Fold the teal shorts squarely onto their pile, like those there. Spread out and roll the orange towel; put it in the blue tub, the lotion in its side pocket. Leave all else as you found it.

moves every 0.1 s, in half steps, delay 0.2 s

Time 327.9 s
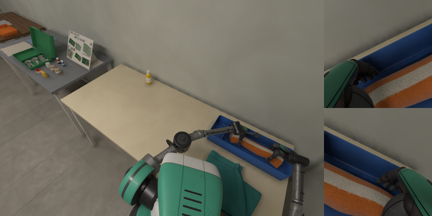C547 R674723362480597516560499580090t515494624i521600626m504599625r487600622l472598606e634698261 L639722389522597486441501419090t515506624i521400626m504401625r487400622l473404606e530681358

R492460495507500495500 L494460494507500495500
R484452491509500495500 L486452490509502495500
R479446489511500494500 L477446489510502492500
R476444487510500492500 L474446488510500492500
R475446490510500492500e504484471 L475446490510500492500
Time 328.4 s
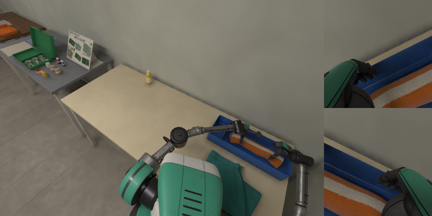C547 R672713361484596522560491580091t515494624i521600626m504600625r487600622l472598606e635696256 L637711388526596492441509420092t515507624i521400626m504400625r487400621l473402606e523675364

R477446489510500492500 L479446489510500492500
R476446487512498491500 L477446489510500492500
R476444487512498491500 L476446487508500493500e467464510
R481456490509500495500 L481456490507500495500e474472505
R490476495 L491476493
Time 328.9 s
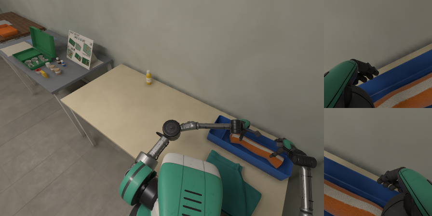C547 R666699358492595531558479579091t515494624i521600626m504600625r487600622l472598606e636693249 L631697386533594501442521421092t515507624i521400626m504400625r487400621l473402606e515667368

hold
hold
hold
hold
hold
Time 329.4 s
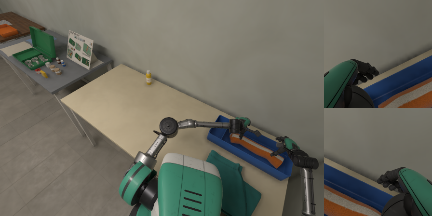C547 R665694358493594534558476578091t515494624i521600626m504600625r487600622l472598606e636692248 L629693385534594503443524422092t515507624i521400626m504400625r487400621l473402606e513665368

hold
hold
R496498495 L487498511505504502500i500499500r500499500
R490494491502500499500 L474496522510510505500t500501500m500499500l499497498
R489492487 L465496532515512507500
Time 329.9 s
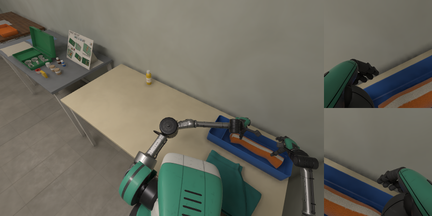C547 R665694357493594534558476578091t515494624i521600626m504600625r487600622l472598606e636692248 L628693385534594504442524423092t515507624i521400626m504400625r487400621l473402606e513665369

R486494486503500497500 L462496535517514511500i500499500m500499500r500499500l499496498
R488494483503498497500 L459496538517516513500
R487494481504498499500 L456494542519518512500m500499500r500499500e458492519
R484492480504500499500 L450494544522518513500e453490517
R482492479503500497500 L445494548523518515500t501501500m500499500r500499500e451494518
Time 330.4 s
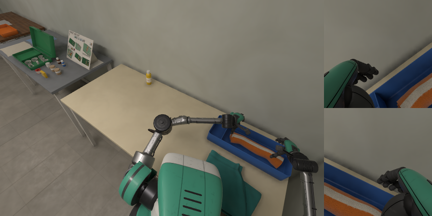C547 R662693354495593537557473578091t515494624i521600626m504600625r487600622l472598606e635692242 L618692395526595514430529435095t515508624i521398625m504399625r487398622l472400605e503665374

R482494479503500497500 L442496551523520515500e449498518
R484490478504498499500 L441492555525522516500t500501500i500499500m500499500r500499500l500498499
R481490477504498499500 L439494554525522516500
R480490475503500497500 L437494555527522516500m500499500r500499500l500498499
R480492475503500497500 L436494557527522516500
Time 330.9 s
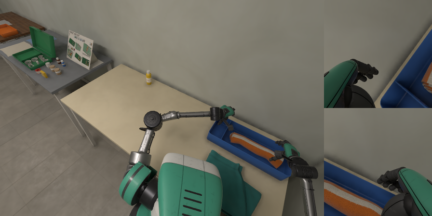C547 R657691348497592540556469577091t515494624i521600626m504600625r487600622l472598606e635692235 L603691409517593531415530456096t515509624i521398625m504398625r487397622l472399604e490664379

R480492475503500497500 L436494557528524518500t500501500i500498500m500499500r500499500l500499499e446502509
R481492477504498499500 L436494557526524518500
R480490475506498498500 L436494557528522518500m500499500r500499500
R482494475503500497500 L436498557526522518500i500499500m500499500
R484492478503500497500 L439496554525522516500t500501500i500499500m500499500r500499500l499496498
